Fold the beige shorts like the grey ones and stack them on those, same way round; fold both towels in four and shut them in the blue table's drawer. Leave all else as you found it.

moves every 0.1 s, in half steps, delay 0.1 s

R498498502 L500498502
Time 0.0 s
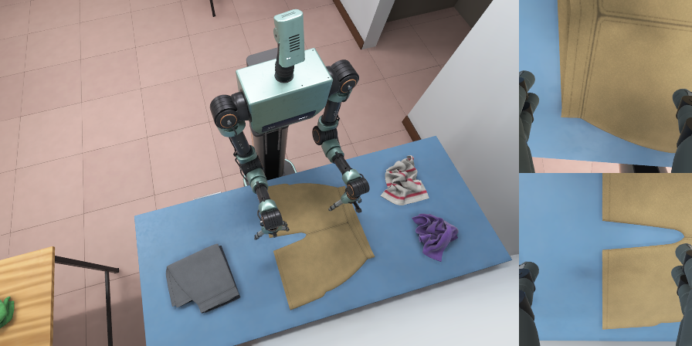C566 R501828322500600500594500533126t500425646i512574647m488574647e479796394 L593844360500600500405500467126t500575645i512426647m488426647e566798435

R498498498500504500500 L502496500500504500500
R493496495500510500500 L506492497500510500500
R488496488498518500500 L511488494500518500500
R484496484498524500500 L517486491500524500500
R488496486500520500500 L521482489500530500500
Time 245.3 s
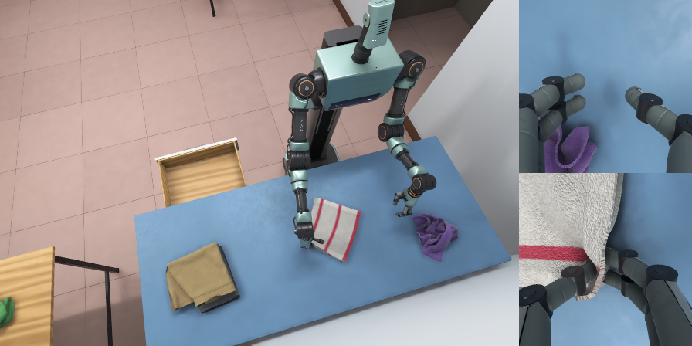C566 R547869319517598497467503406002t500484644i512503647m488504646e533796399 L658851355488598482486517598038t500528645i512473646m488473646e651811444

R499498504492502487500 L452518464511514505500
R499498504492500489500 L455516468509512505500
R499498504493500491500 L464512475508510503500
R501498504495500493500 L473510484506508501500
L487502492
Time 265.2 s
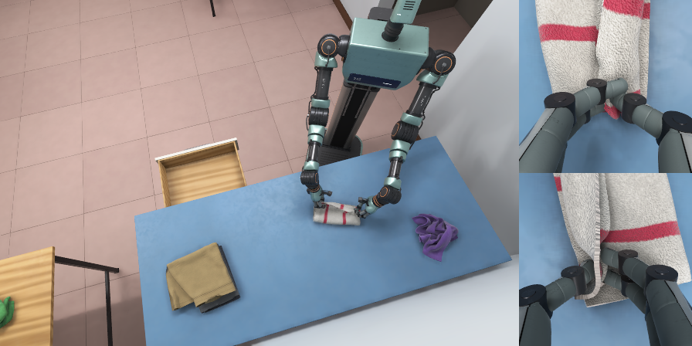C566 R569867367536589471466483407002t500485644i512502647m488504646e562801462 L613866356461592492520517596000t500512643i512511640m488496646e662800436

R499480494491504505500 L496478486490496499500
R501478492489506508500 L496476484488496500500
R501480490489506508500 L495478480486496500500
R498484488489506510500 L495484479484494502500
R496486484487506510500 L493484477482494503500
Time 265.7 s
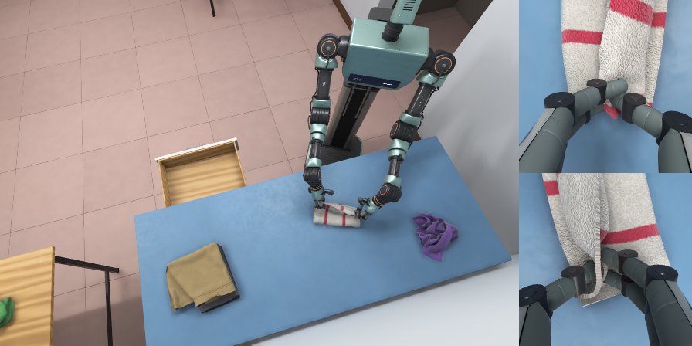C566 R568863365530588463464475410002t500485644i512503647m488504646e565804465 L613862352461591483517525595000t500511643i512511640m488496647e661801437

R495490482487506510500 L493488477484494502500
R495490482489504508500 L495488477484496502500
R496494484491504505500 L495494480488496502500m500523487
R496496488493502505500 L496496486492496501500
R499498494 L499498494496498501500
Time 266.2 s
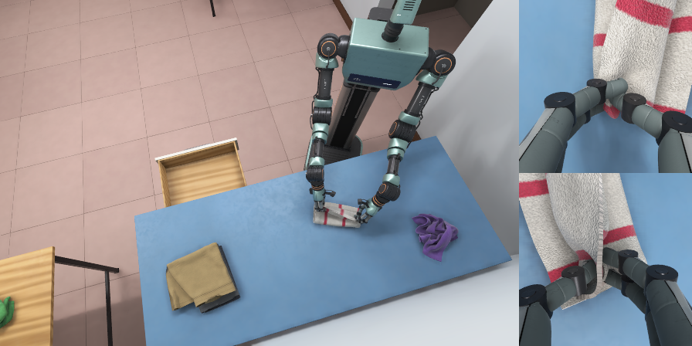C566 R567861360522586454462464415001t500485644i512503647m488505646e567805466 L611860345461587469512538592000t500511643i512511640m488496647e660802439

hold
hold
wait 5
L503496504
hold
hold
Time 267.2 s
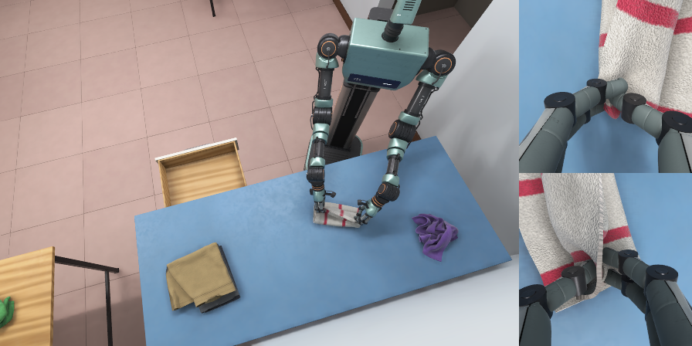C566 R567861359521585452462462416001t500485644i512503647m488505646e568805465 L611860344461586467511540591000t500511643i512511640m488496647e660802439

hold
R500488500498502502500 L500490500498500500500
R497478496 L499480496
R497468490499500504500 L499472492496498499500
R496464484499500506500 L496466488495498497500
R495464480497502508500 L494468485495498497500
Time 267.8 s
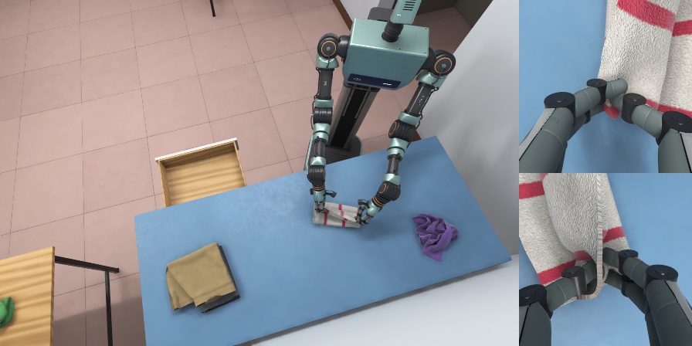C566 R566856357519585451462461416001t500485644i512503647m488505646e568804464 L610856343461585465511542590000t500511643i512511640m488496647e659801438

R495466477497502508500 L493470481493498497500
R491468469493502509500 L493474477490498499500
R491474465487504510500 L492478473488498500500
R491482463484506512500 L491484469484496500500
R491488463484506512500 L491492467484494498500t500480489
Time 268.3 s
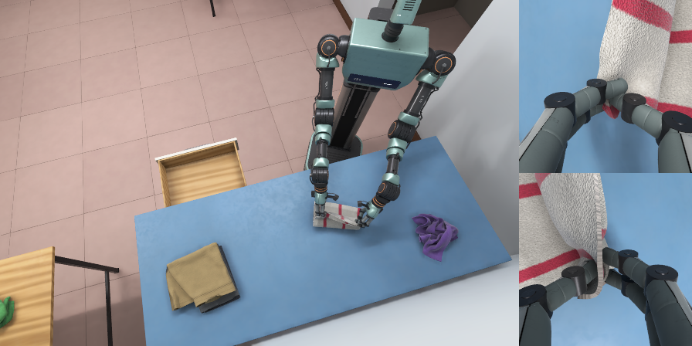C566 R564849349511583446463452420001t500485644i512503647m488505647e570800460 L608850336463583458510548587000t500511642i512511640m488496647e657798436

R491498463483504510500 L491502467482494501500
R491506465481504509500 L489508467478494503500
R489518469481504507500 L490520471479496505500
R492520475481504507500 L492524473482496503500
R493520481485504506500 L495524479486496502500
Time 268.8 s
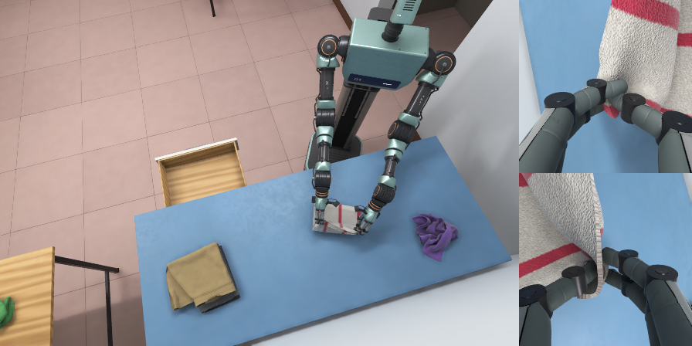C566 R561850340502576434465439429001t500486643i512503647m488505647e569797457 L606852328464575445506561579000t500511642i512511640m488496647e656796434

R496518486488504504500 L496518486488496502500
R497508494 L499510494
R500500500
R501496504
hold
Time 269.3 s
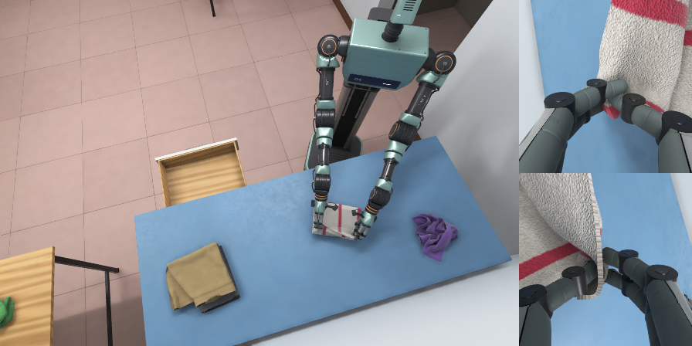C566 R560854336499570428464433435001t500486643i512503647m488505647e569795455 L605856323465570438503567574000t500511642i512511640m488496647e656792431

hold
hold
L503496504
R501496504 L503494504
hold
hold
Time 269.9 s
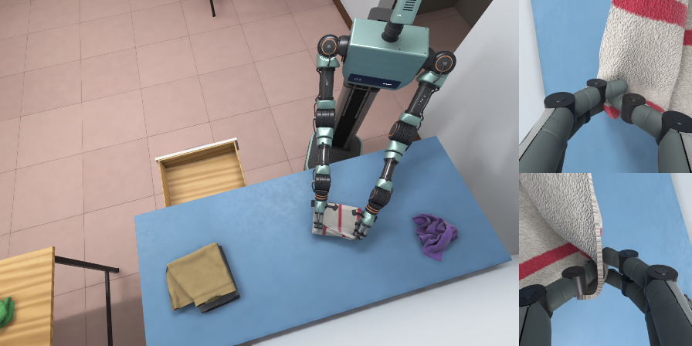C566 R560854336499570429464433435001t500486643i512503647m488505647e569796456 L605856324465570438503567574000t500511642i512511640m488496647e656793431

hold
R501498510 L503500510
R502500516502498500500 L504502516504502499500
R505502523506498497500 L507504523506502499500
R506502527507498495500 L510502525508502499500
R509506531509498495500 L510506529510502499500
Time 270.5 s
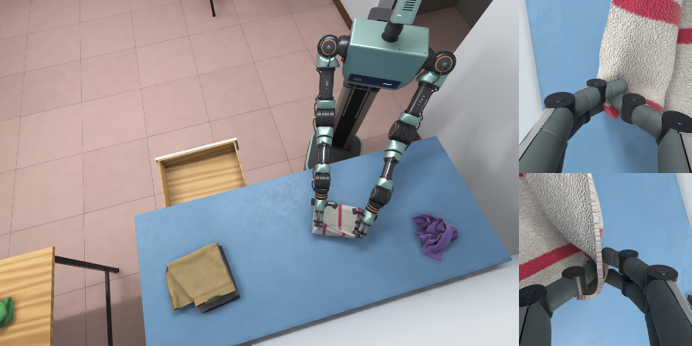C566 R561855340501572431464436432001t500486643i512503647m488505647e570799458 L606857327465573441505564577000t500511642i512511640m488496647e656796434

R507508533509496495500 L510506529510502499500
R507508533509496495500 L511508531510502499500
R507510535509498495500 L508508529510502499500
R507510533509498495500 L508508529512504498500
R507512533511496494500 L508508527512504498500
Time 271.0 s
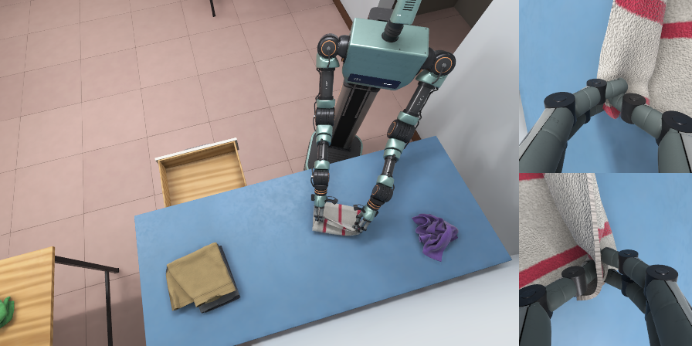C566 R563858348506578438463444426001t500486643i512503647m488505647e570803463 L608860334464578449507557582000t500511642i512511640m488496647e657800438

R507510531511496494500 L510510527512504500500
R507512533511496492500 L508510527512502500500
R507514531511496492500 L508510529512502498500
R505514532511496492500 L508508527512504498500
R506512529509496495500 L508510525510504499500
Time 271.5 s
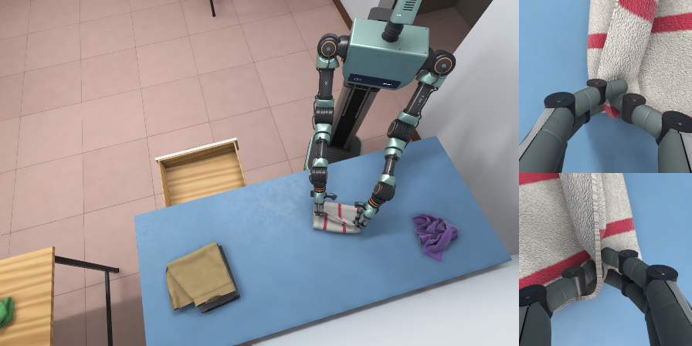C566 R565862356513583446462454420001t500485644i512503647m488505646e570805466 L609863341463583459510548587000t500511642i512511640m488496647e659802439

R506512527509496495500 L507510521510502499500
R505510521507496495500 L505508520508502499500
R502506516505498495500 L504504514506502499500
R501504510
L503500504
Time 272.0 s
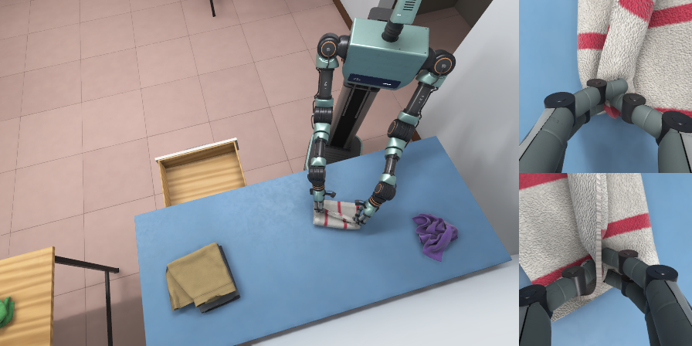C566 R566865360517585451462460417001t500485644i512503647m488505646e569806467 L610865345463586464512542590000t500511642i512511640m488496647e659803440

hold
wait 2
R499496504502498500500 L501498506502498500500
R499494506502496500500 L501496508
R497494508502494500500 L502496512502496500500
R497494508504492499500 L502494516504496499500
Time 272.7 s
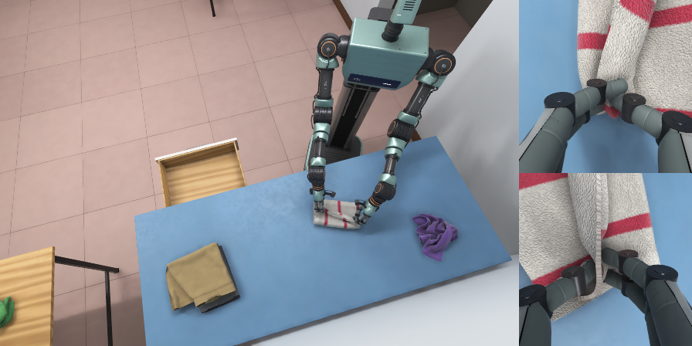C566 R566865361518586452463461416001t500485644i512503647m488505646e569806467 L610865346464586465511541590000t500511642i512511640m488496647e659803440

R497494510504492499500 L503496518504494499500
R497496510504492499500 L503498518504494499500
R497500510504490499500 L503500518504494499500
R497502510504490499500 L501502518504494499500
R499506510504490499500 L500506516504492499500
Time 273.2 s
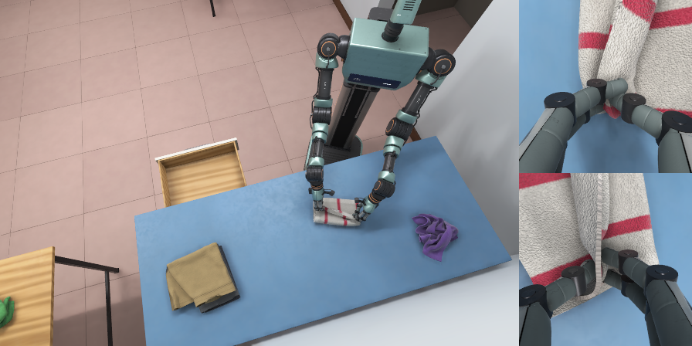C566 R566865363522587456469464412001t500485644i512503647m488504646e567806467 L611864349465588466507538592000t500511642i512511640m488496647e658805444

R499508510504492499500 L500508516504492499500
R499508506502494500500 L502506512
R499506506502494500500 L501506510502498498500
hold
L501504506500498500500
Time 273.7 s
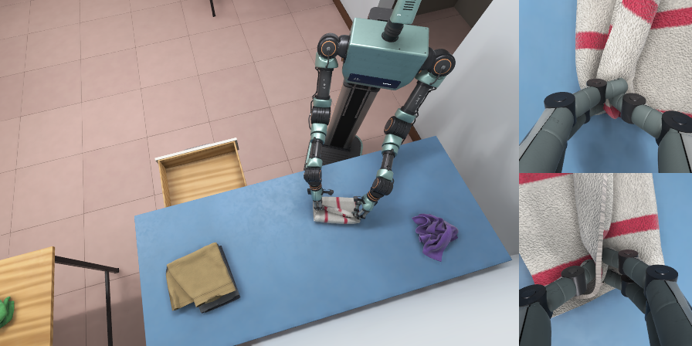C566 R566866364525588460475466409001t500485644i512503647m488504646e565805466 L611866352468588467503536593000t500511642i512511640m488495647e658806446

L503504504
hold
hold
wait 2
B500498501
R500500502500502500500 L502502500502502500500 B500497503
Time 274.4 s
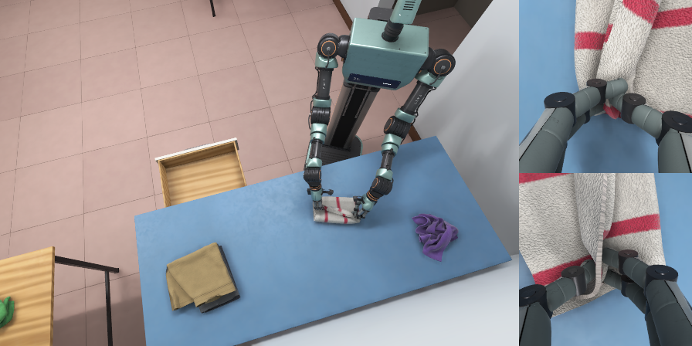C566 R566867364525588460475466409001t500485644i512503647m488504646e565805466 L611866353468588466502536593000t500511642i512511640m488495647e657806447

B499495505
R501500504500502500500 L502502498500502500500 B499493506
R503498504500502500500 L502502498500502500500 B499491507
R503500504500502500500 L502500498500504500500 B499490508
R501500504500504500500 L502502498500504498500 B499489509
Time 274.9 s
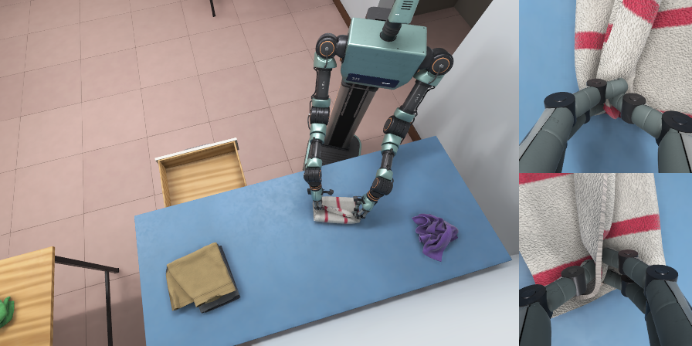C566 R566867364525588460475466409001t500485644i512503647m488504646e564805466 L611866353468589467502536593000t500511642i512511640m488495647e656806447

R503500504500504500500 L502502498500504498500 B499487511
R503500504500504500500 L501502496500504500500 B499486512
R501500504500504500500 L501500496500506500500 B499485512
R503498506500506500500 L501502496500506500500 B499485513
R503498504500506500500 L501502496500506500500 B499484514
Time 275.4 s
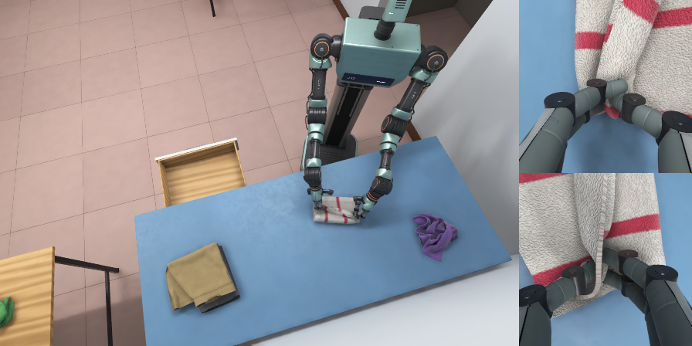C566 R566867364525588460475466409001t500485644i512503647m488504646e560806467 L611866353468589466502536593000t500511642i512511640m488495647e652804448

R503500504500506500500 L503502493500506500500 B499483514
R503498504500504500500 L503500493500506500500 B499482514
R503500504500504500500 L501502494502506500500 B499483515
R503500504500506500500 L501502494500506500500 B498483515
R503500504500506500500 L503500493500506500500 B498483514
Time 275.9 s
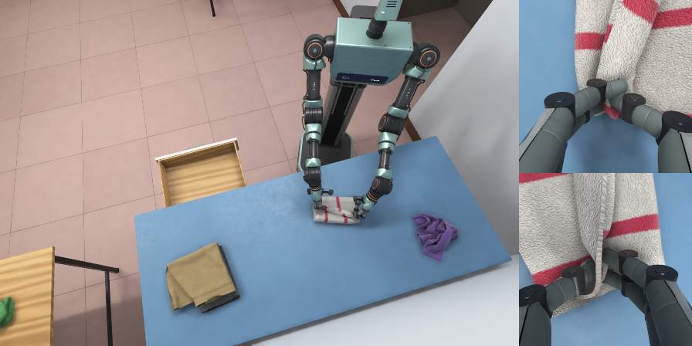C566 R566867364525588460476466409001t500485644i512503647m488504646e556807467 L611866353468589467502536593000t500511642i512511640m488495647e649803449

R503498504500506500500 L503502495500506500500 B499483514
R503498504500504500500 L501502496500506500500 B499484514
R502500502500504500500 L501502494500504500500 B499484514
R502500502500504500500 L503500495500504500500 B499485513
R503498504500504500500 L503500495500504500500 B499486512
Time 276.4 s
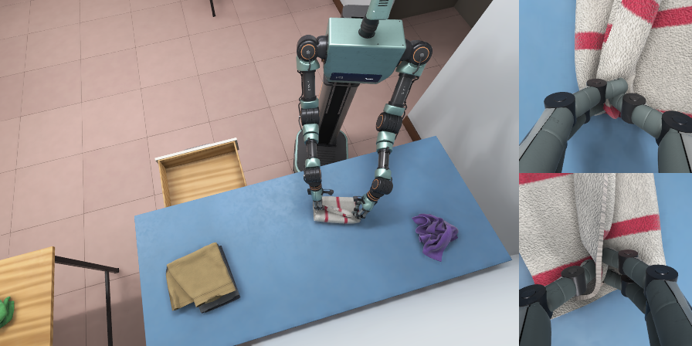C566 R566867364525588460476466409001t500485644i512503647m488504646e551808467 L611866353468589466502536593000t500511642i512511640m488495647e645800450

R503498504500504500500 L503502495500504500500 B499488510
R503500504500504500500 L503502495500504500500 B499489509
R503500504 L504502497500504500500 B499490508
R502500502500502500500 B499491508
R500498502500502500500 L502500500500502500500 B499493506
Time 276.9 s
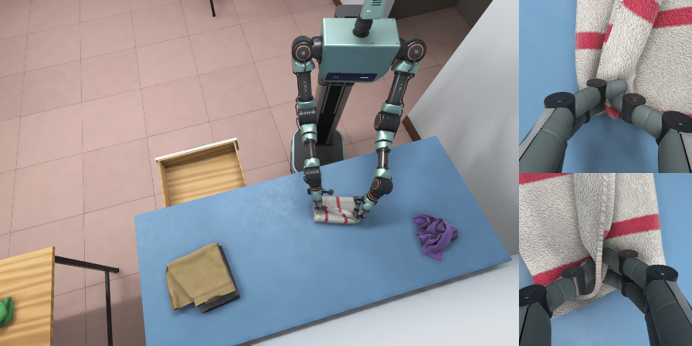C566 R566867364525588460476466409001t500485644i512503647m488504646e549808467 L611866353468589466502536593000t500511642i512511640m488495647e643798450

B500495504
R502500502 L504500499500502500500 B500496503
hold
hold
hold
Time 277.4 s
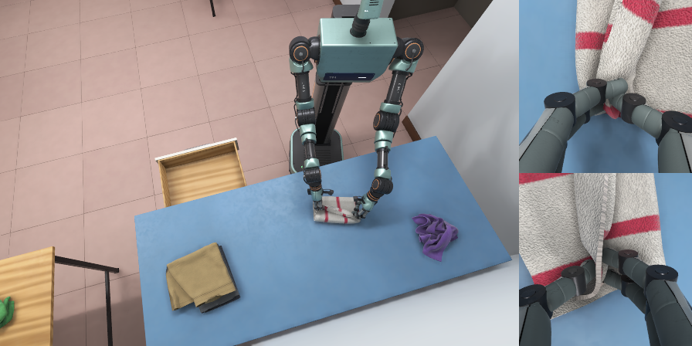C566 R566867364525588461476466409001t500485644i512503647m488504646e547808467 L611866353468588466502536593000t500511642i512511640m488495647e641797450

hold
R500494502 L500494502
R498490500 L500488502
R498484502 L500482502502498500500
R498480502500498500500 L499478504
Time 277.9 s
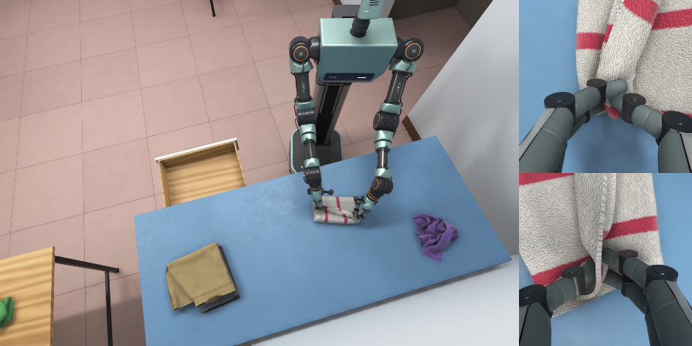C566 R566866364525588461476466409001t500485644i512503647m488504646e547808467 L611865353468589466502536593000t500511642i512511640m488496647e641798450

R501478504500496500500 L499474504502498500500
R499478504500496500500 L499478508504498499500
R499482508502494500500 L500478512504496499500
R500484512502492500500 L501482518502494500500
R500492514502492500500 L499492524502494500500
